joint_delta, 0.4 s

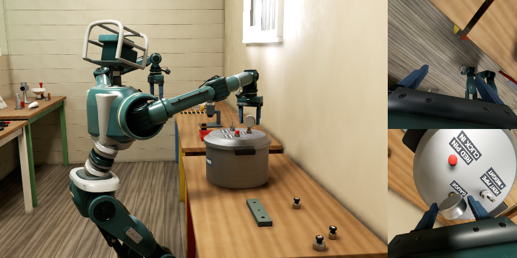R joints 109 15 -105 49 -70 94 0, 604 -151 280, 0 0 -100, -52 85 0, 71. L joints 151 69 -132 92 110 -106 18, 401 440 350, 0 0 -100, 0 -100 0, 110. Torso joints 330. Base. Camera -506 -1622 629, 47 86 -20, 87 -49 -1

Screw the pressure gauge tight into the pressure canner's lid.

R485505540504465514016500 B500500500
